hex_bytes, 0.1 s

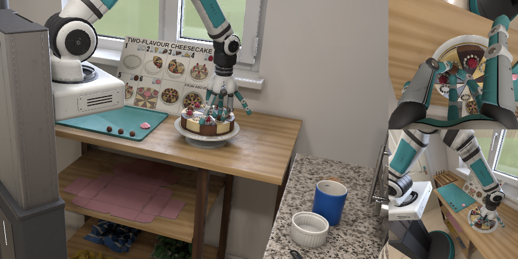R 126 602 1488, 0 100 0, -56 0 83, 16, tips 0 -17 146, 101 -33 139, 9 13 147, -10 13 146, -102 -33 138. Base. Camera 727, 2 41 91, 100 -6 0

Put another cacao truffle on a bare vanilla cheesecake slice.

800800800800800800E3E80080080080080080080081A8007FF80E7F5800800800800800800
